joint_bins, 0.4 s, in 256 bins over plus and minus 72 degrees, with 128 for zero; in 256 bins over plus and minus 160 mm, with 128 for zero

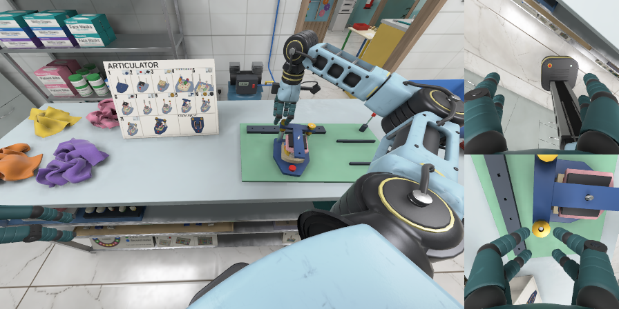R joints 87 83 -76 98 -88 101 54, 426 -457 146, -1 1 -100, -77 64 1, 31, tips 19 -23 131, 19 24 131, -19 24 131, -19 -23 131. L joints 125 65 -101 128 -65 98 -27, 350 216 214, 0 0 -100, 0 -100 0, 112, tips 19 66 131, 19 -66 131, -19 -66 131, -19 66 131. Torso joints 676. Base. Head -33 50. Camera 117 -43 512, 54 -35 -76, -55 -84 0

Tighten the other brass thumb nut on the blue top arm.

124 133 131 136 128 127 51 70 128 128 128 128 128 128 128 128 128 128 128 128 128 128 128 128 128 128 128 255 128 128 128 128 128 128 128 128 128 128 128 128 128 128 128 128 128 128
